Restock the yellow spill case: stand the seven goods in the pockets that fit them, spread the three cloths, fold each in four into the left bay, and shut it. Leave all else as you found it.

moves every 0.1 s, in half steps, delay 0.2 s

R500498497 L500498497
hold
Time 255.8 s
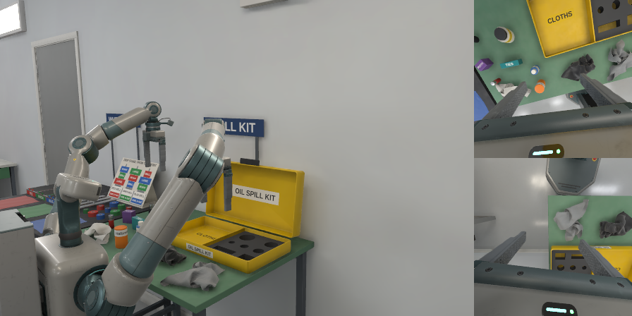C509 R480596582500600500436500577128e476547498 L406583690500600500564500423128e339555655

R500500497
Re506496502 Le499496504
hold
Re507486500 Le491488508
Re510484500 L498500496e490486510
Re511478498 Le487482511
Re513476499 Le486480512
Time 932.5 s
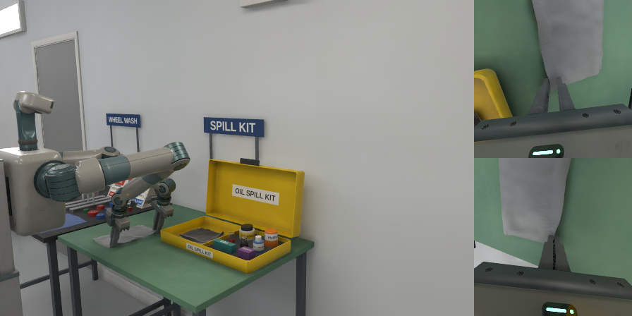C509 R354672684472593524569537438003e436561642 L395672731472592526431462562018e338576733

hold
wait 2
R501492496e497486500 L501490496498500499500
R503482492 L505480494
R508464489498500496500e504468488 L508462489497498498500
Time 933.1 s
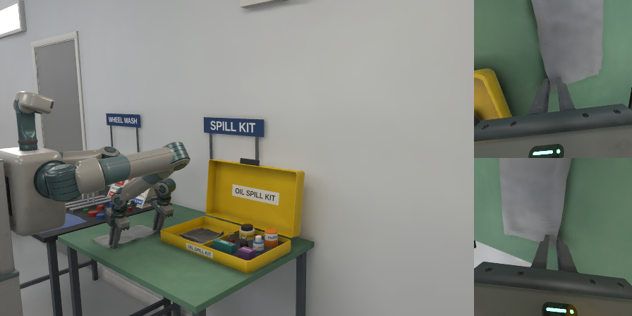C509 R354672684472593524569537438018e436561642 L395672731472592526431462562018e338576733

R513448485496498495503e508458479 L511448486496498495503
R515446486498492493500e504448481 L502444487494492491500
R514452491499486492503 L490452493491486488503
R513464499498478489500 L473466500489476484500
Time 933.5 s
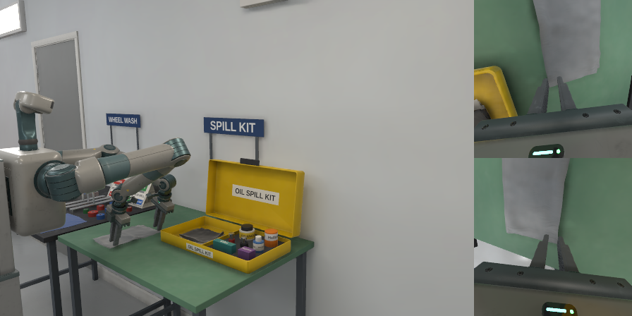C509 R356667682474594523570535438022e437556640 L396666730473593524430464562021e337573733

R509476504499470487504e478450509 L459476505486468482504
R510482507499466487500e480460510 L451482509485464479500e417488558
R508484506499464487504e484474508 L448482509484462478504
R510482507499462487500e484472508 L448484509484462478500
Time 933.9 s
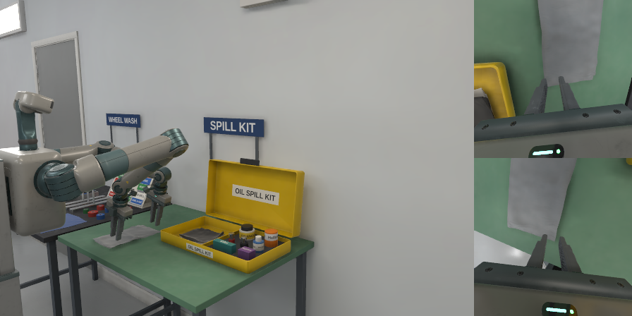C509 R358661682477595519579530447029e435547639 L392661730479597515420474554028e330569740

R511484506499462487503e480472510 L447484508484460481504
R510484507501462486500e478470513 L448484509484460481500
R510484507501464486504e478470513 L450482510485462479503
R511484506501464486500e475470514 L450482510484462478500
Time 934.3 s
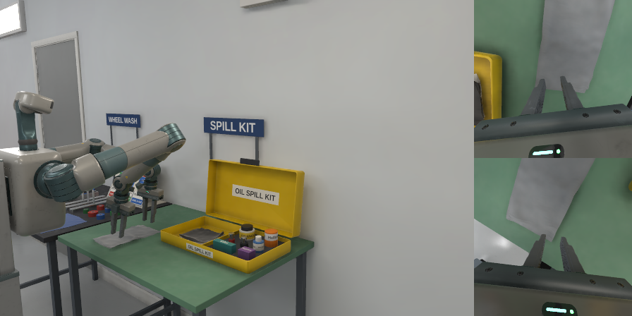C509 R360658684480597515591524465036e432542641 L384658732489599503407489536036e315567750

R512484507499464487504e481472509 L450482510484462478504
R511484508501462488500e481476509 L450484510484462481500
R513486509501462488500 L450486510484462481500
R514490515504462488500 L452488507485460484500
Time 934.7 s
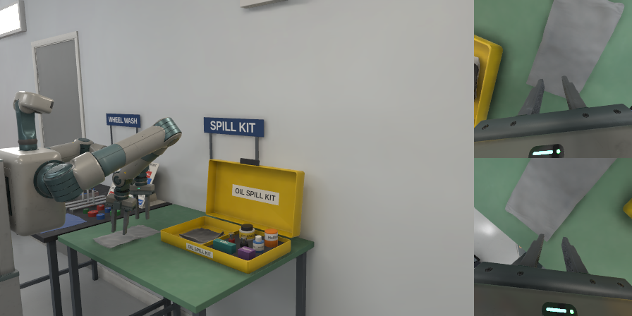C509 R362656685485598511598517485044e428536643 L376656734502600493401503515043e297567758

R513496519504462491500 L454494506483460485500
R513502527506460492500 L454500501483460490500
R512510534508458496503 L455508497482458494503
R515514541510458497500 L456512492482458497500
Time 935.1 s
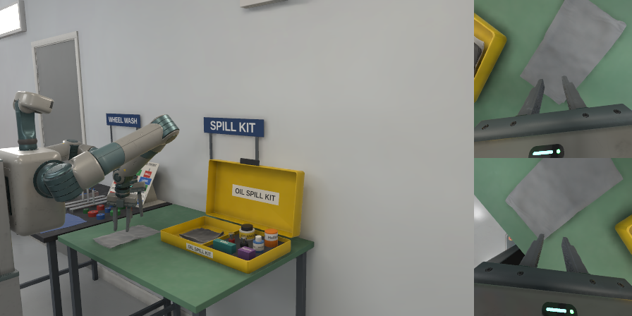C509 R364655688489599510599511507044e426534644 L368654736514598486401513492043e280569762

R515516543511456498500 L456516490483458500500
R514518545513456499500e508530506 L456518490482458501500
R514518545513456499500 L456518490480458500500
R514518545513458499500 L454518491480458500500e437516498
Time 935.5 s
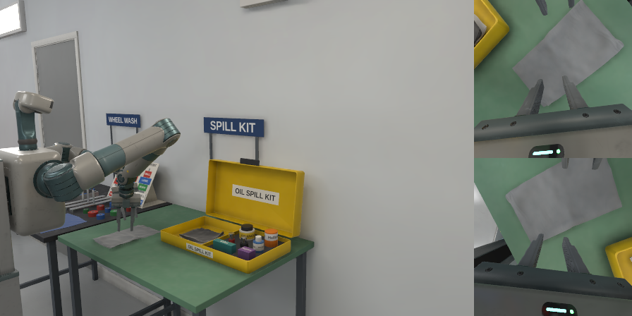C509 R367657695488599512595508532047e426537645 L361657735520596481406513467046e267572764

R514518545511458498500 L454518491481458499500
R512518544511458498500 L457516491483458500500
R512518544511458498500 L460518490483460500500
R510516537510462500500 L464514491484464501500
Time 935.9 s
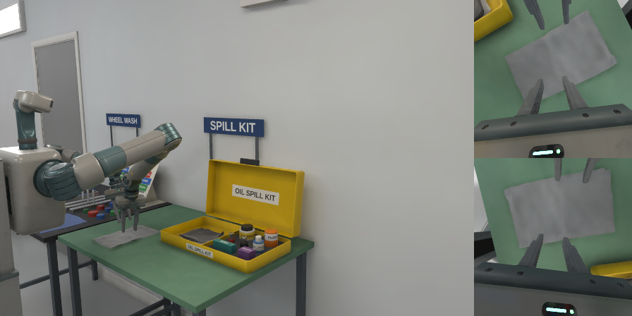C509 R369660703485598515584505554047e428542646 L354660734525594475417508445046e257575764

R509512532510468500500 L470512493487470501500
R506508522507478500500 L478508493490478500500
R505504514506486499500 L484504495493486500500
R502502507503492500500
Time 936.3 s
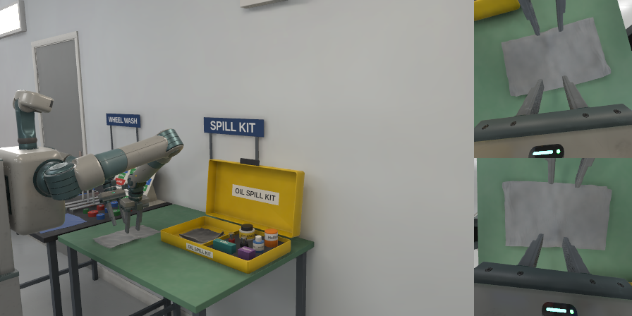C509 R370663709482597516571501571047e429548647 L348663733530591473430502429046e247578762

hold
hold
hold
hold
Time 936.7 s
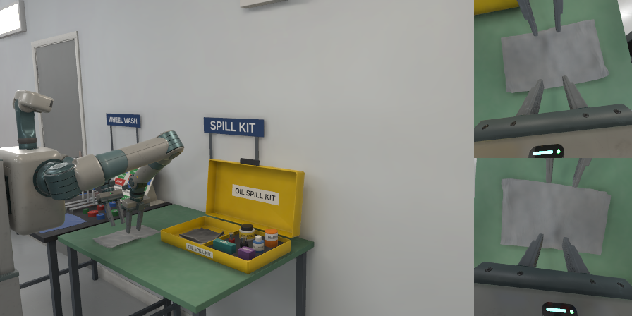C509 R371664711481597517567500574047e430550647 L346663733532591472433500426046e244578762

hold
hold
R501498496 L501498496
hold
hold
L501498496
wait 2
R500504497
R498512499
R498526499
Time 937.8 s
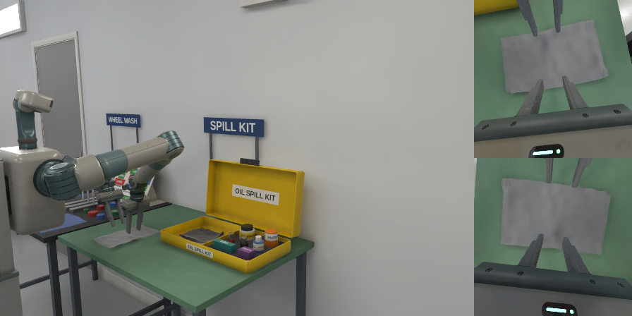C509 R371664711481597517567500574047e430550647 L346663733531591472433500426046e244579762

R497536500
R498536499
R498530499
R501522498
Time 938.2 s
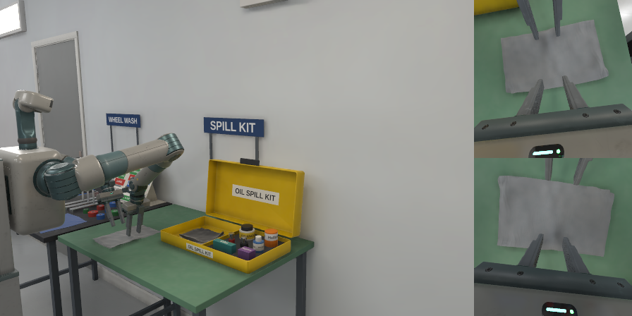C509 R371668711481597517567500574047e430552648 L346663733531591472433500426046e244579762

R500516497
R501512496
R503508492500500500497
R506504492
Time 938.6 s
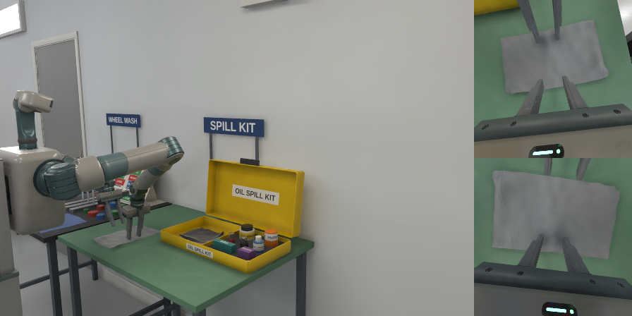C509 R371672711481597517567500574047e429556649 L346663733531591472433500426046e244579762

R510502490
R511502488
R511502488
hold
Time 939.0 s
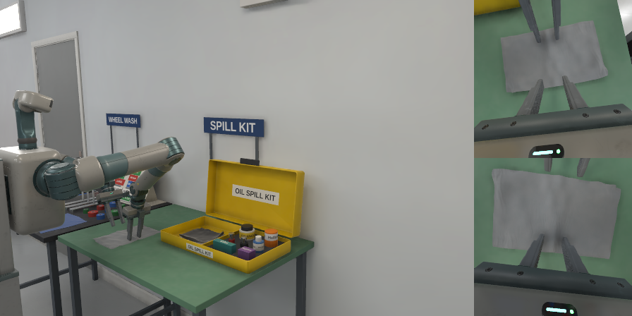C509 R372673710481597517567500574044e430557648 L346663733531591472433500426046e244579762

R503502492500500500503
hold
hold
R501502496500500500497
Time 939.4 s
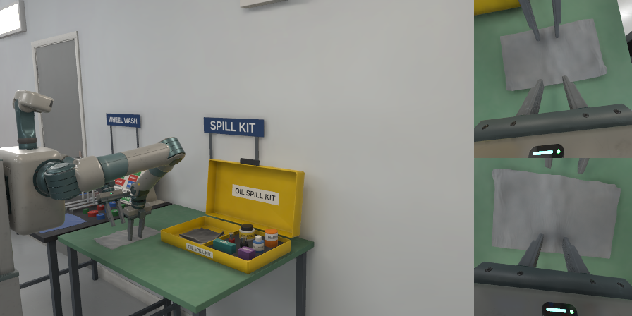C509 R373673710481597517567500574047e431557647 L346663733531591472433500426046e244579762

hold
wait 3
R502494497
R502484497500502500503
R500476497498504499500e496482499
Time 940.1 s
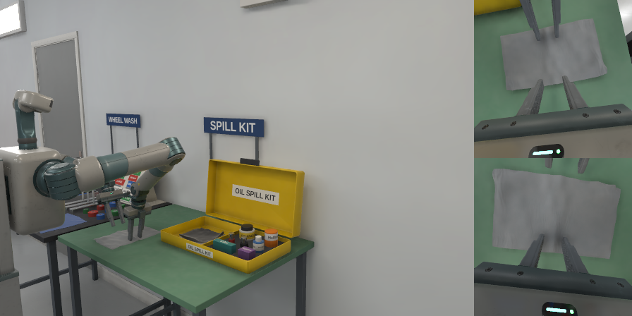C509 R373673709481597517567500574044e431557647 L346663733531591472433500426046e244579762

R498470499498510499500e492478501 Le507498500
R494476501496518499500e487480508
R493484502493528500500e482484514
R493492502490536500500
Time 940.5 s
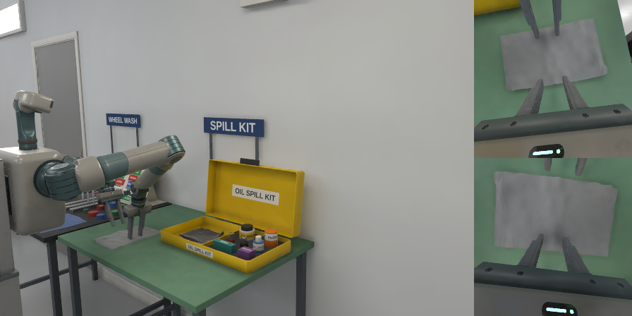C509 R373670709482597517568500573047e430554647 L346663733531591472433500426046e244579762

R493494502488540499500
R493492502488542499500
R492492504488544499500
R492494504490544497500
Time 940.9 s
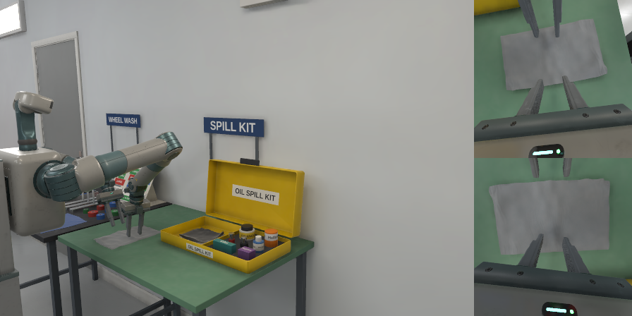C509 R372668710485598515580504559047e427551649 L346663733531591472433500426046e244578762

R493494502490544497500
R492494501488544499500
R493492502490544500500
R492494504490542500500
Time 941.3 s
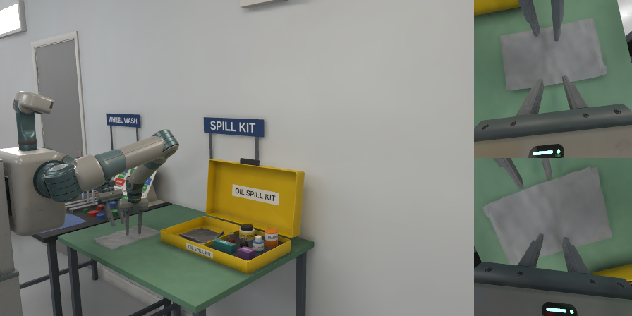C509 R370667711489599512593506537047e423549653 L346663733531591472433500426046e244578762

R492494504491538498500e472492521
R493496502491534498500
R494498501494530498500
R496502499496526499500
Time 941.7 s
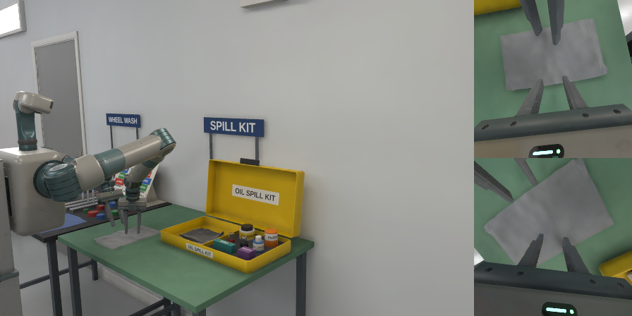C509 R369667712491599508599508513047e419548656 L346663733531591472433500426046e244578762

R497504498497524498500
R498504499497524498500
R497504500497524498500
R497504500498524499500
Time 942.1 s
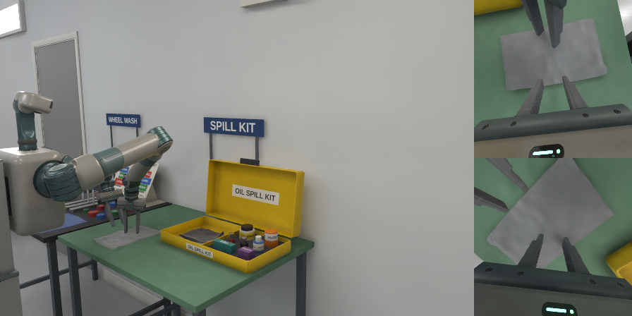C509 R368667713493600506600507497047e416546658 L346663733531591472433500426046e244578762

R497504500498524499500
R496504499498524499500
R496504499497524498500
R496504499497524498500
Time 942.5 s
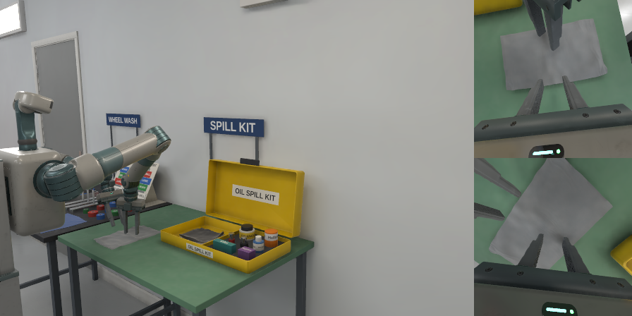C509 R368668713495600505598506483047e414546660 L346663733531591472433500426046e244578762

R497504500497524498500
R497504500498526499500e498516506
R497502500498526499500e504526505
R496504499498524499500
